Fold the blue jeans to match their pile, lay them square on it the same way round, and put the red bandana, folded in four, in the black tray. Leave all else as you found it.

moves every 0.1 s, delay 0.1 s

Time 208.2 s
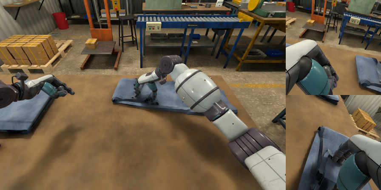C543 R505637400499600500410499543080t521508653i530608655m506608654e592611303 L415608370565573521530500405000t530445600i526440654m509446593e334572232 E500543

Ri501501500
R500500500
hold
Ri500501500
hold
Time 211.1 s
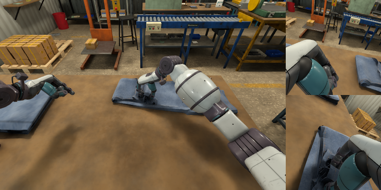C543 R505638400499600500410499543037t522524654i530580655m506583655e592611303 L415607370565573521530500405000t530445600i526440654m509446593e334572232 E500543

Rt500508499i500493499m500494499
Rt500508499i500493499m500493499
Rt499508499i500493499m500494499
Rm500495500
Rt500502500i500495500m500495500
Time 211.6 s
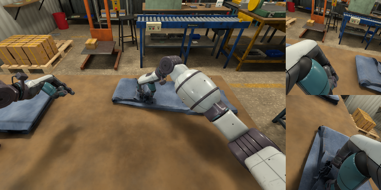C543 R505638400499600500410499543022t522531654i530572655m506576655e592611303 L415608370565573521530500405000t530445600i526440654m509446593e334572232 E500543

Ri500494500m500494500
Rm500494499
Ri500493499m500493499
Ri500492499m500493499
Rm500493499
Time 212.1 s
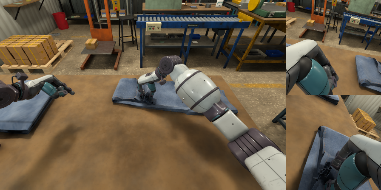C543 R505637400499600500410499543019t522529654i530567655m506571656e592611303 L415608370565573521530500405000t530445600i526440654m509446593e334572232 E500543

R500501500t500508499i500496499m500497499
Rt501524495i499488495m500492496
Rt503537489i498480491m500488494
Rt504542484i498475487m501486492
Rt504540484i497475488m501486493
